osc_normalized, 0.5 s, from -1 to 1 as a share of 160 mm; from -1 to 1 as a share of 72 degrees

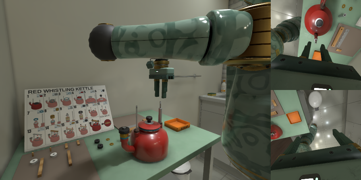R 381 -297 410, 3 1 -100, -1 -100 -1, 110. L 361 173 247, 0 0 -100, 100 3 0, 32. Base. Camera -42 570 345, 83 -54 -13, -54 -84 0

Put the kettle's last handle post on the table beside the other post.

[0.000, 0.000, 0.000, 0.000, 0.000, 0.000, -1.00, 0.003, -0.017, -0.376, 0.000, 0.001, 0.007, 0.41, 0.000, 0.000, 0.000]
